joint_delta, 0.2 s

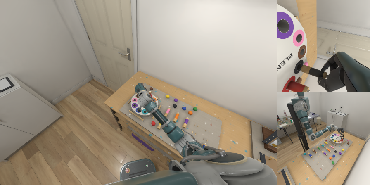R joints 14 19 -28 101 -19 -51 -24, 620 -155 133, 60 -61 -52, 71 70 0, 8, tips 15 31 124, 15 62 125, 6 45 63, -10 43 56, -22 42 51. Torso joints 860. Base. Camera 128 -17 716, 62 -12 -78, -19 -98 0

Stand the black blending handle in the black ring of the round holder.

R493497501493493512508492t501512497i502487496m500500500r500499500l501499501 B500500500
